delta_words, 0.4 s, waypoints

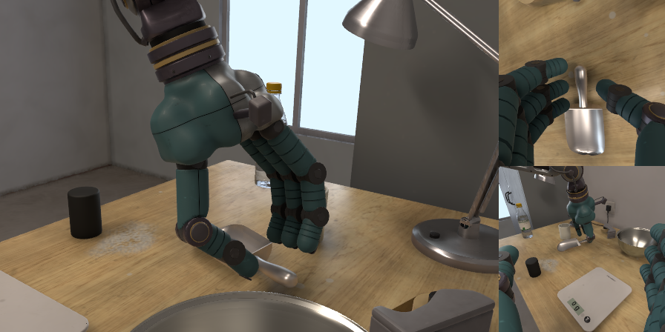R -434 80 434, 96 7 28, 28 3 -96, 202, tips 0 -119 232, 37 116 235, 0 116 235, -37 116 235. L 31 268 544, 40 91 -4, -78 32 -53, 43, tips 0 38 232, 37 -34 234, 0 -34 235, -37 -33 234. Camera 340, 1 29 96, 100 -3 0

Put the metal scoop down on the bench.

R right 0 tipaway 0 L left 26 up 77 tipaway 0 open 21t500509500i500488500m500488500r500488500
